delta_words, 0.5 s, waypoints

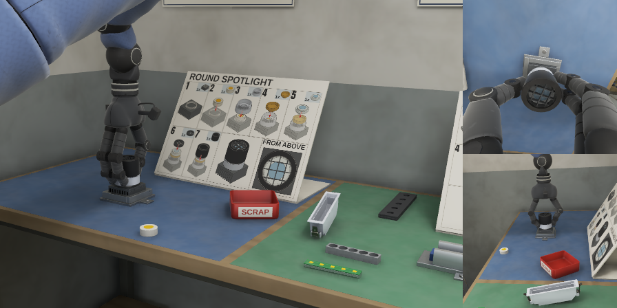R -233 340 1245, 0 100 0, -42 0 -91, 48, tips 0 -35 176, 15 35 178, -15 35 178. Base. Camera 402, 0 23 97, 100 -1 0

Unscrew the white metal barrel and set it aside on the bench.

R left 1 ccw 58 close 15t500523493i500482496m500482496 B500500500
